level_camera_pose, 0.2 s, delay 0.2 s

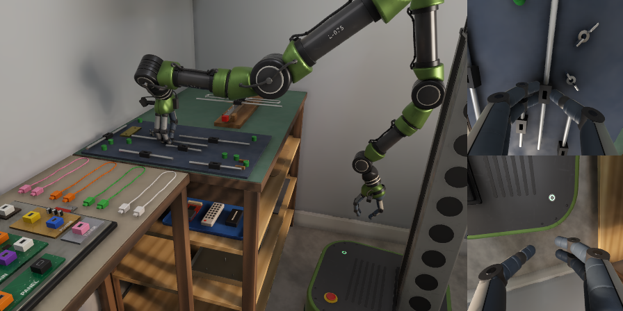R 549 845 1239, -11 99 5, -90 -12 43, 30, tips 0 -24 146, 12 23 147, -12 23 147. L -209 434 1064, 0 100 -1, 31 1 95, 13, tips 0 15 145, 12 -15 147, -12 -15 146. Base. Camera 1260, 0 42 91, 100 0 0
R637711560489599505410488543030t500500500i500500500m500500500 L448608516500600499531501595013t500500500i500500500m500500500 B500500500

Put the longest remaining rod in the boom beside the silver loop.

Rt500500501 L448607516500600499531501595000t500490496i500508497m500509497
